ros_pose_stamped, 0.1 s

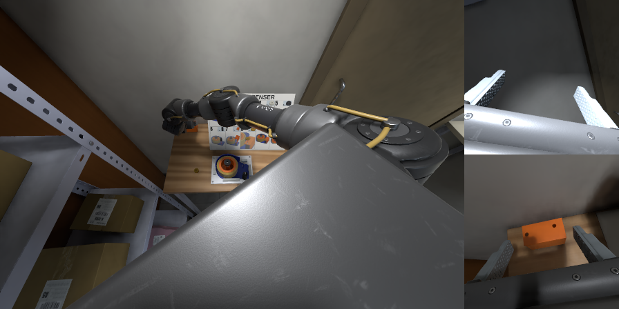R 724 -178 90, 58 -39 -72, -56 -83 0, 95. L 426 -267 1018, 45 -89 -2, -72 -35 -60, 110. Base. Head -36 60. Camera 104 -39 748, 41 -29 -87, -59 -81 0
right_pose: {position: {x: 0.7238, y: -0.1781, z: 0.0899}, orientation: {x: 0.886, y: -0.271, z: 0.360, w: 0.112}}
right_gripper: {position: 0.0952}
left_pose: {position: {x: 0.4256, y: -0.2670, z: 1.0181}, orientation: {x: 0.458, y: -0.546, z: 0.683, w: 0.160}}
left_gripper: {position: 0.1100}
base: {forward: 0.0000, left: 0.0000, turn_left: 0.000}
head: {pan: -0.627, tilt: 1.046}

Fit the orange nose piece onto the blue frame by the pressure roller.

right_pose: {position: {x: 0.7234, y: -0.1784, z: 0.0865}, orientation: {x: 0.886, y: -0.270, z: 0.360, w: 0.111}}
left_pose: {position: {x: 0.4256, y: -0.2672, z: 1.0181}, orientation: {x: 0.458, y: -0.546, z: 0.683, w: 0.160}}
base: {forward: 0.0000, left: -0.0001, turn_left: 0.000}
